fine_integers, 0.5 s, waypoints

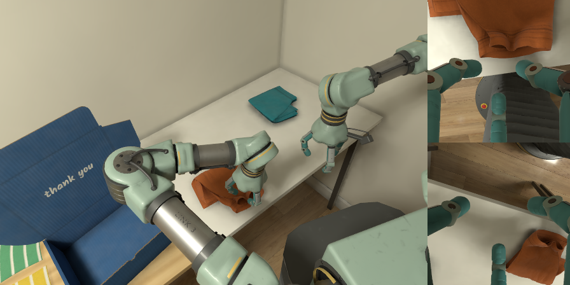R 401 -97 172, -1 -1 -100, -13 99 -1, 70, tips 0 -43 147, 37 22 147, -37 21 147. L 412 145 110, 21 7 -98, 62 -78 8, 42, tips 0 29 147, 25 -15 147, -25 -14 147. Base. Camera -13 298 785, 70 -13 -71, -29 -95 -11
40093,-9747,17159,2034,-31266,133,6986,0,-4303,14672,3698,2160,14660,-3719,2144,14679,41216,14540,10959,29361,10354,3479,4249,0,2946,14674,2534,-1483,14673,-2503,-1446,14679,0,0,0

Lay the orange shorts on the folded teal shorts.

41941,-7673,16308,-3140,-31132,140,7232,0,-4469,14669,3837,2250,14658,-3750,2176,14683,40724,17451,14176,30083,8819,2085,4655,0,2989,14673,2656,-1596,14674,-2722,-1560,14680,58,10,1
